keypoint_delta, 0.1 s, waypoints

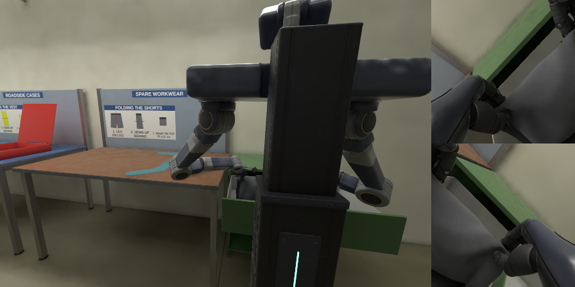R 375 416 951, 5 94 34, -5 -34 94, 0, tips 23 44 122, 21 60 127, 4 54 126, -12 48 122, -28 50 109. L 180 418 990, 6 94 34, -39 33 -86, 2, tips 16 -40 124, 20 -58 127, 2 -55 126, -13 -49 123, -28 -49 110. Base. Camera 1199, 0 18 98, 100 -1 0

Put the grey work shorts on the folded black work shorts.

R498511481t498527484i498475488m501489494r500501500l500500500 L497510481501500503498503495t504466481i499526488m503512494r500500499l500499500 B500499500
